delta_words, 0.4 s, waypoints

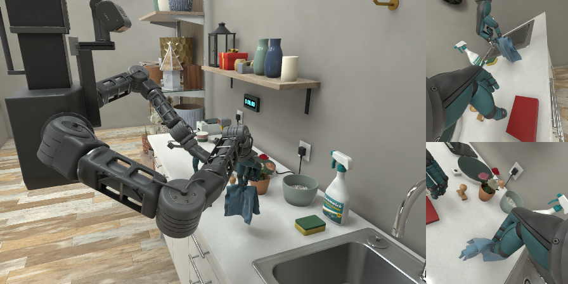R 116 494 939, -10 99 -11, 69 15 71, 1, tips 14 28 124, 18 43 123, 6 45 63, -10 43 55. L -32 547 1124, 13 99 -7, -86 15 49, 52, tips 15 -13 124, 21 -81 125, 4 -81 126, -13 -81 121. Base. Camera 1571, 0 33 94, 100 0 0

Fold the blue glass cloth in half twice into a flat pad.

R left 26 up 1 near 6 tipnear 1 ccw 17 close 1t503517495i502488494m500500501r500499501 L left 2 near 2 cw 2 close 1t500500500i500499500m500500500r500501500 B500500500
